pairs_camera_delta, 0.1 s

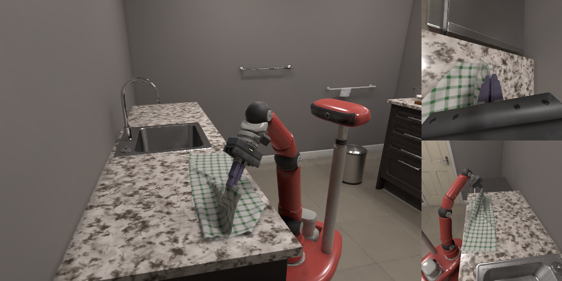R 59 121 756, -38 90 -22, -72 -44 -55, 2. Camera 1415, -3 -94 -33

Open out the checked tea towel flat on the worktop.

position x=-32 y=-20 z=-13 rotation rx=-1.5 ry=-7.6 rz=+8.5 grip=-2
